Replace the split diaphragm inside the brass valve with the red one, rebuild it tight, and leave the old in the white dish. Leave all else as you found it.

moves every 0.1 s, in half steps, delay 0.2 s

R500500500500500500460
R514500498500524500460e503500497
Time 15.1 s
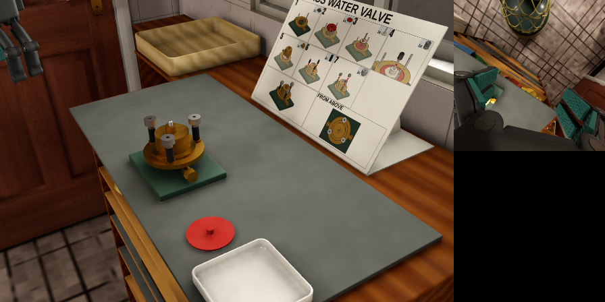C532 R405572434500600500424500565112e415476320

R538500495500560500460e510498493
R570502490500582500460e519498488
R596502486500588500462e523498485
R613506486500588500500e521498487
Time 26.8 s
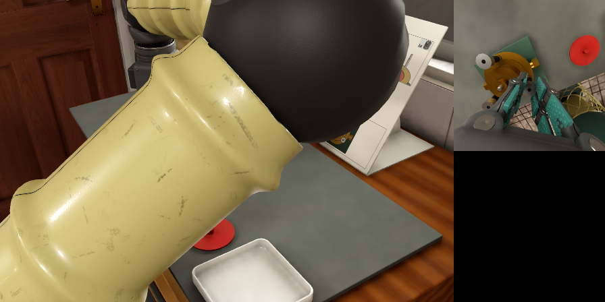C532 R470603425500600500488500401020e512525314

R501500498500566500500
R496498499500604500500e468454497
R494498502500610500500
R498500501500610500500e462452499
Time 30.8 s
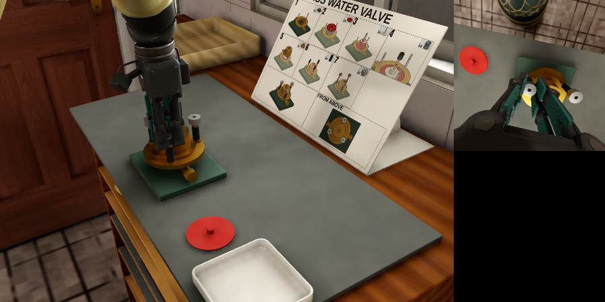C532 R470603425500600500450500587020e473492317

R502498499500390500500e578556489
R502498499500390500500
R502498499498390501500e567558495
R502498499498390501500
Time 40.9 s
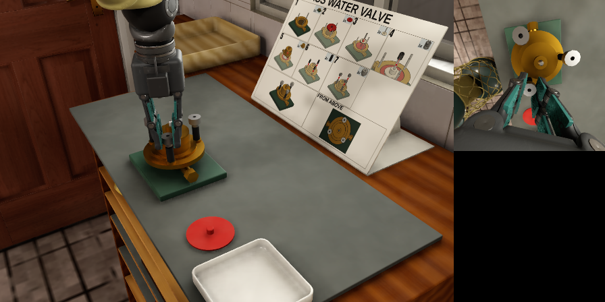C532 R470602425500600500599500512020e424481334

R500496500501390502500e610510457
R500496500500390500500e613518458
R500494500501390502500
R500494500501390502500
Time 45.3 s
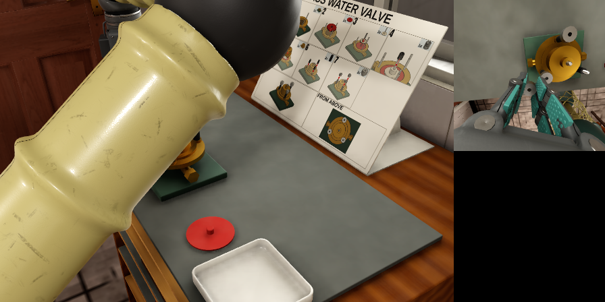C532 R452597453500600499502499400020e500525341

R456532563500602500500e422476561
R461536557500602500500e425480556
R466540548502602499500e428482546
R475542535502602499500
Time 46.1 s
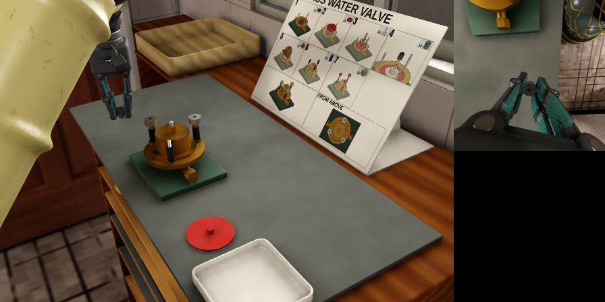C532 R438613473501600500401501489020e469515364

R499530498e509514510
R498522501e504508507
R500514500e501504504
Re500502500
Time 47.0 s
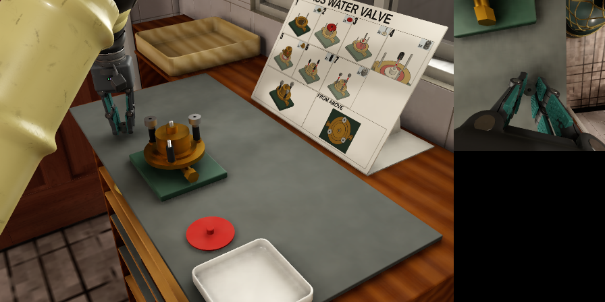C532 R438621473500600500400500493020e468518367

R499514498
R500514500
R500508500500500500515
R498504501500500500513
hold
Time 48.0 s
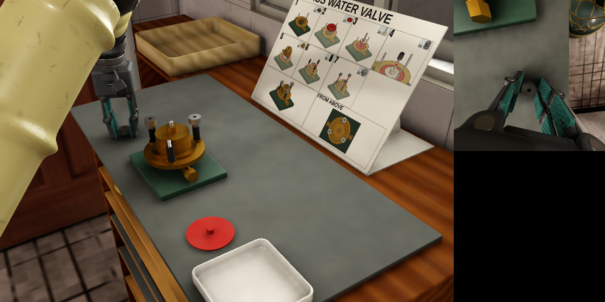C532 R438624473500600500400500492033e468518368

R499468498
R499450498
R501442498500508500497
R512444492500544500500e483466476
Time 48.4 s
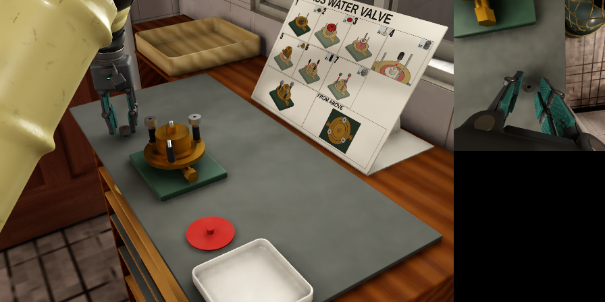C532 R438620473500600500400500493033e468517367

R524450483500584500500e468454468
R540452472501602502500e461444459
R554454463501606502500e461444453
R563460459500606500500e461448453
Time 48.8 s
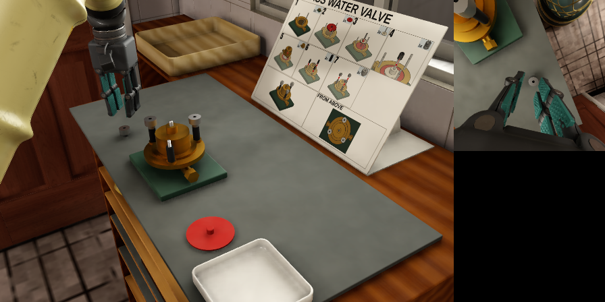C532 R442608471500600500406500534030e464509361

R564468456498606501500e458452458
R564472456498604501500e458456462
R567476453500604500500e454462465
R569480452500606500500e450466471
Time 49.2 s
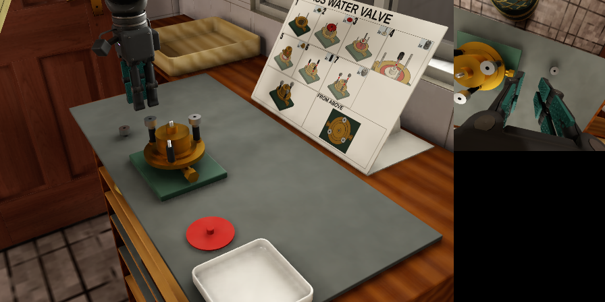C532 R455600462499600500459500591030e455498351

R567482453498606501500e446472480
R563486459498606499500e445478489
R558492462498604499500e441484499
R549498467500604500500e438488510
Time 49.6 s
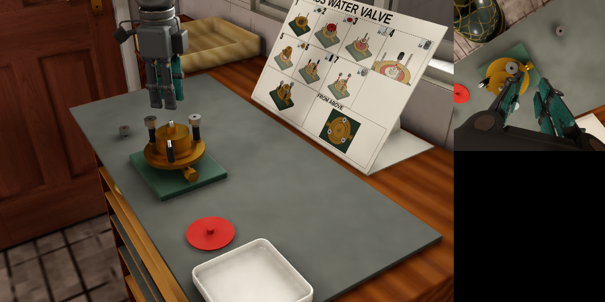C532 R470596451499600500537500593030e445490344

R538504474499606498500e433494520
R526510482498606499500
R516514489500598500500
R507510496500560500500
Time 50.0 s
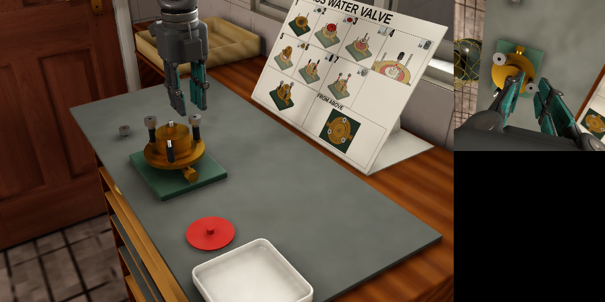C532 R480596445500600500592500538030e433488346

R501504498499520498500
hold
R500500500
hold
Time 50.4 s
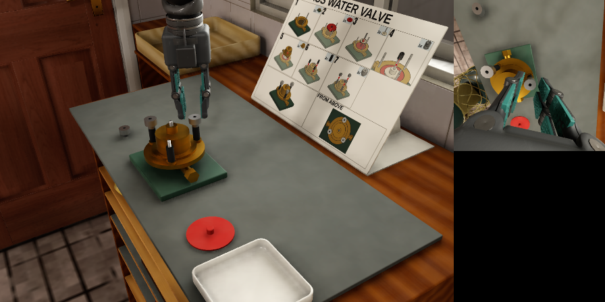C532 R481597443500600500600500502030e423489351

hold
hold
R500516500
R501530502
R501528502
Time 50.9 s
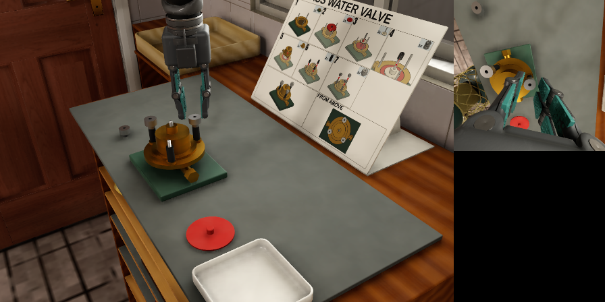C532 R481597444500600500600500502030e422489351

R501516502500500500482
R500506500
hold
hold
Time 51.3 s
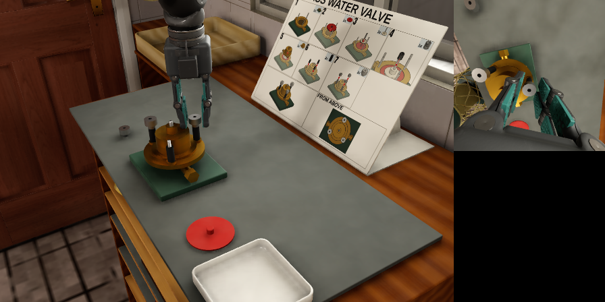C532 R482603444500600500600500502030e423491353

hold
hold
R500500500500454500500e541494477
R500500500500408500500
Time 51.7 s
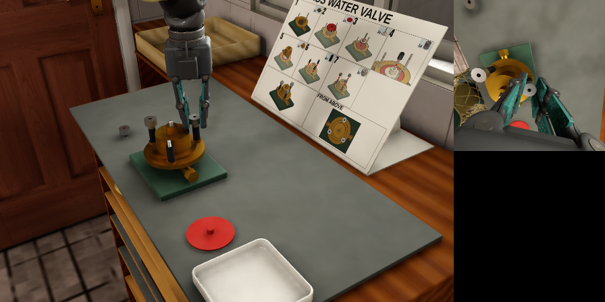C532 R482603444500600500600500502020e423491353

R500500500501390502500
R500500500501388502500e598498457
R500498500501388502500
R500498500501390502500e599510460
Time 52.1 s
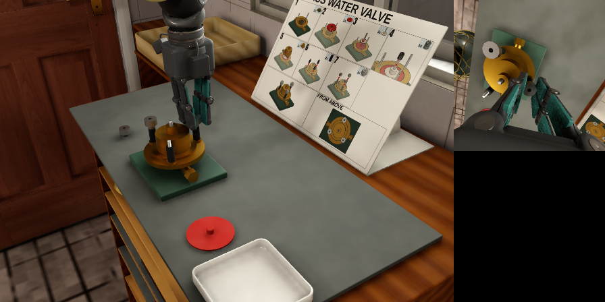C532 R482603444501600499578500562020e435490348

R500498500501390502500
R500498500501390502500
R500498500501390502500e593528469
R500498500500390500500
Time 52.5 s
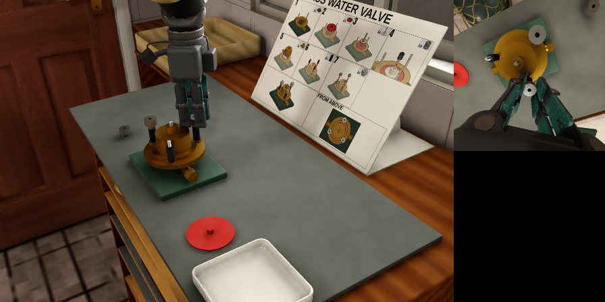C532 R481603444501600500506500600020e455491339

R500498500500390500500e586538475
R500498500500390500500
R502498499500390500500
R502498499500390500500e577546484
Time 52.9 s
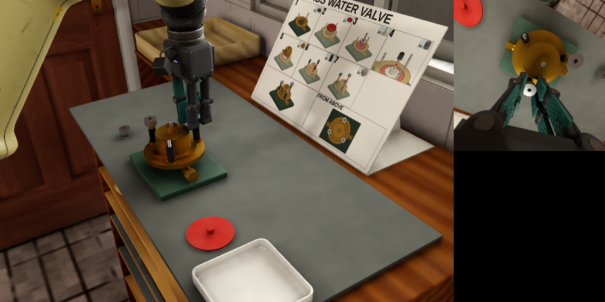C532 R481603444501600500430501572020e473498333

R502498499498390501500
R502498499498390501500
R502498499500390500500e562552490
R502498499501390502500
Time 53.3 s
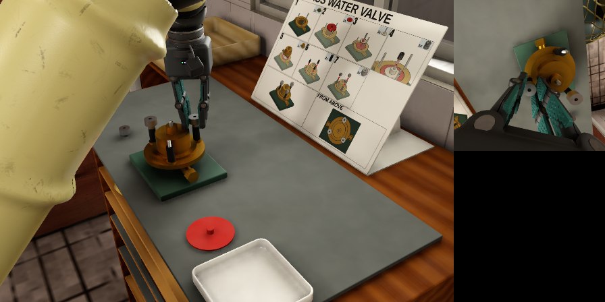C532 R481603444501600500400501497020e489507330

R502498499501390502500
R502498499500390500500e547548497
R502498499500390500500
R502498499500390500500e539548499
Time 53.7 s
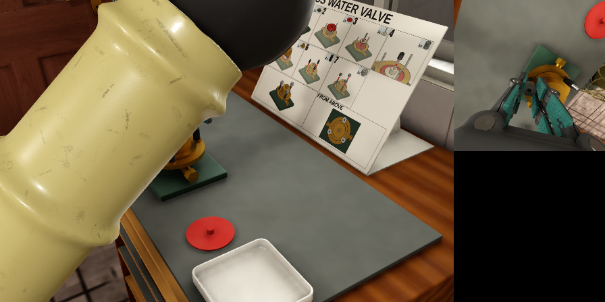C532 R481603444500600500435500424020e501517328

R502498499500388500500
R502498499500390500500e532544501
R501498498500392500500
R501498498500402500514e525538501
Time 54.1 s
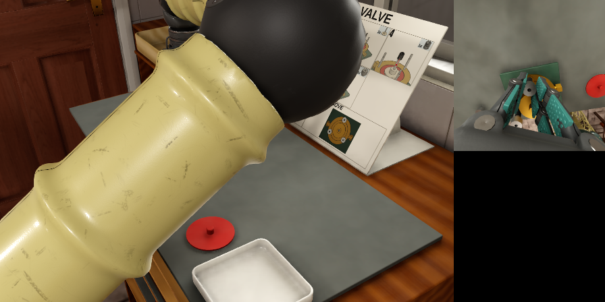C532 R481603444500600500513500401020e509528328

R501498498500476500510
R501498498500560500500e487478498
R494498502500602500500
R494500502500610500500e468458499
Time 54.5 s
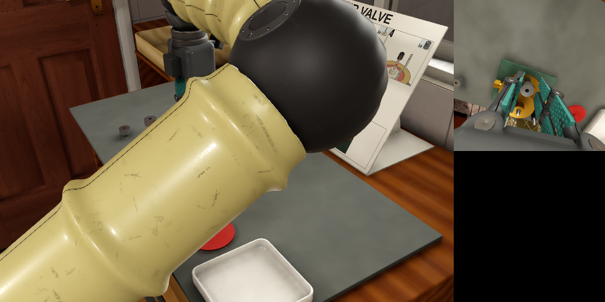C532 R482603443499600500549500413030e514534328

R498500501500610500500
R500500500500612500500e465456500
R498498501500612500500
R498500501500610500500e459454504
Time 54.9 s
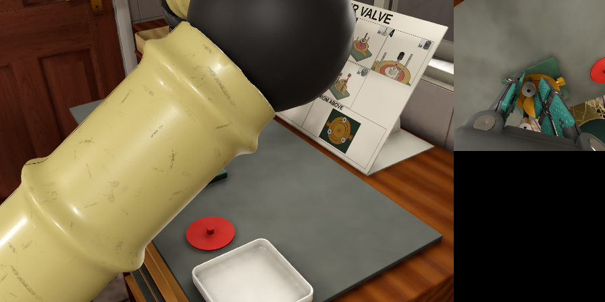C532 R482603444500600500469500405030e507525328

R500498500500610500500
R500498500500610500500e452454506
R498498501500610500500
R498500501500610500500
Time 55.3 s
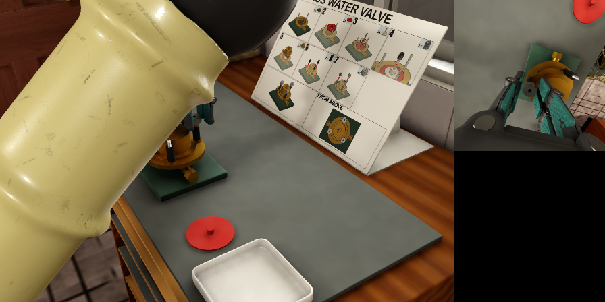C532 R482603444500600500409500459030e498515329

R498498501500610500500e440456509
R498498501500610500500
R500500500501610502500
R500500500500610500500e428460517
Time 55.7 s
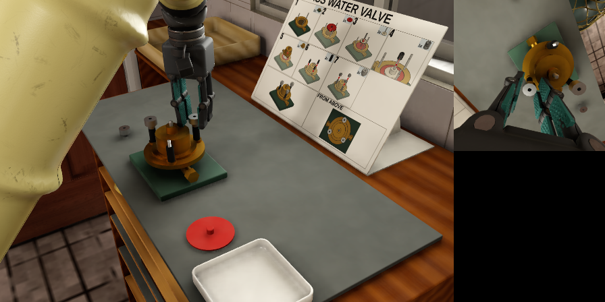C532 R481603444500600500408500540030e486505331

R498498501500610500500
R498498501500610500500e419466524
R498498501500610500500
R500500500500610500500e415474529
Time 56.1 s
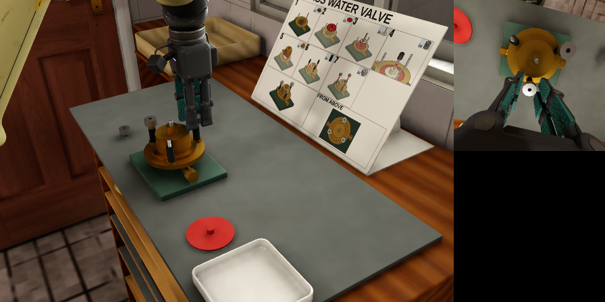C532 R482603444500600500468500595030e470496334

R500500500500610500500
R500500500500610500500e412484532
R498500501500610500500
R498500501500610500500e411496537
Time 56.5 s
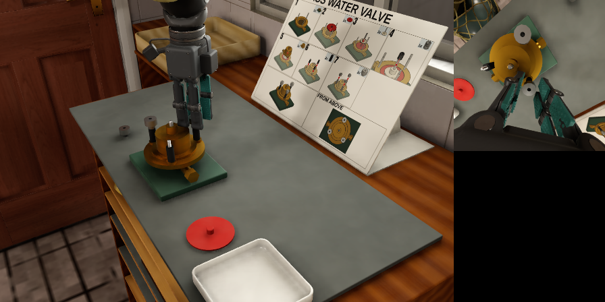C532 R482603444500600500548500587030e451491341

R498500501500610500500
R500500500500604500481e418506539
R500500500500568500500
R500500500500528500500
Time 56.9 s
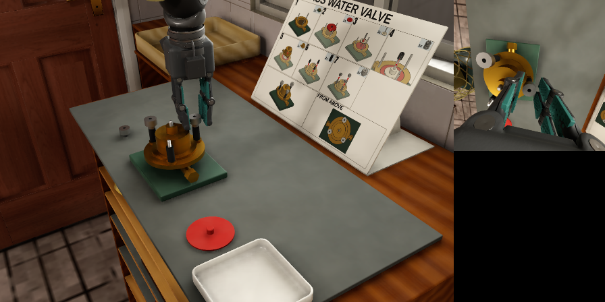C532 R482603444500600500597500523030e432490349

hold
hold
R500500500500452500500
R500500500499406498500e575492463
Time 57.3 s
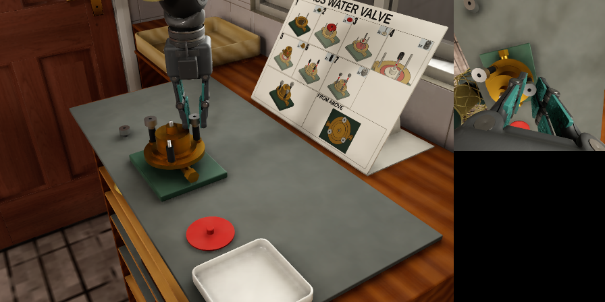C532 R482603444500600500600500501020e425490352

R500500500500388500500
R500500500501388502500
R500498500501388502500e596506459
R500498500501388502500e599512460
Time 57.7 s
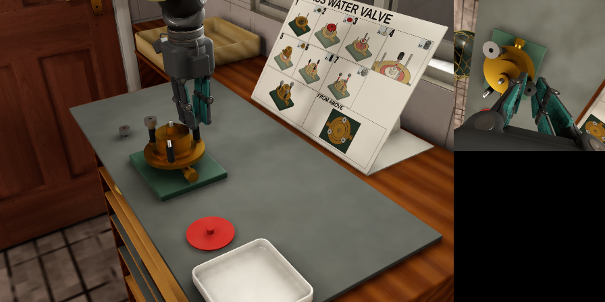C532 R482603444501600500578500562020e437489347

R500498500501390502500e598518463
R500498500500390500500
R500498500500390500500e593530469
R500498500501390502500
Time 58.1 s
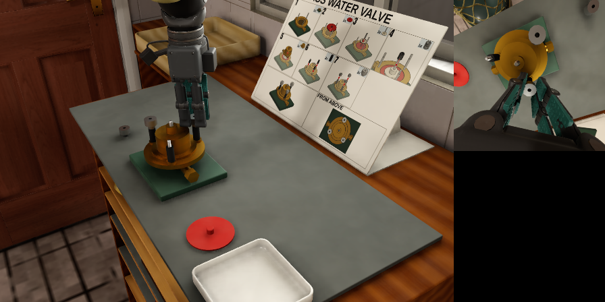C532 R481603444501600500506500600020e456491339

R500498500499390502500
R500498500500390500500e582542480
R500498500500390500500
R501498498500390500500
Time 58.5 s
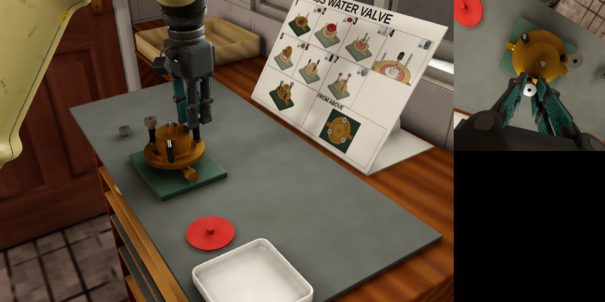C532 R481603444500600500430500572020e474498333

R501498498500390500500e569548486
R501498498500390500500
R501498498498390501500
R502498499498390501500e555550494
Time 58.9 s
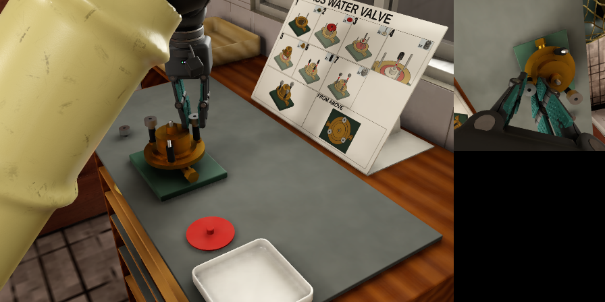C532 R481603444501600500400501497020e490508329

R501498498500388500500
R501498498500390500500e547550497
R501498498500390500500
R501498498500390500500e537546499
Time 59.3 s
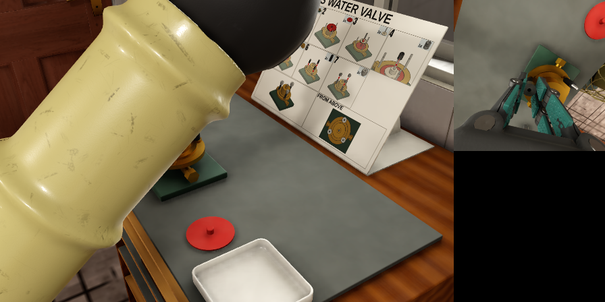C532 R481603444500600500435500424020e501518328

R501498498500390500500
R501498498500404500514e527538500
R501498498500480500510
R501498498500564500500e483476499
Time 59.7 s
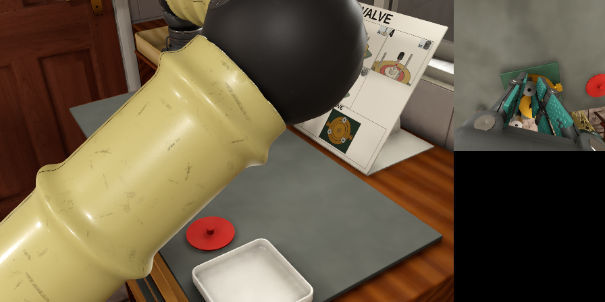C532 R481603444500600500511500401020e510528328

R496498501500604500500
R494500502500612500500e465456502
R498500501500612500500
R500500500500610500500e459454502
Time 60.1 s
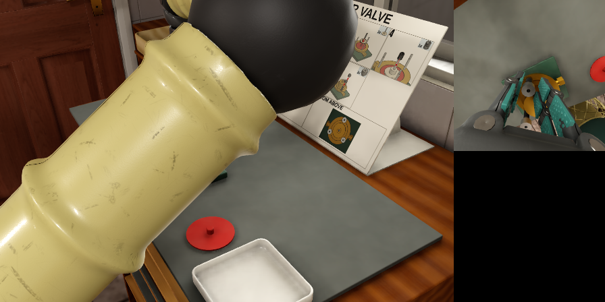C532 R482602444500600500467500405030e508525328

R498498501500610500500
R498498501500610500500e451454504
R500498500500610500500
R500500500500610500500
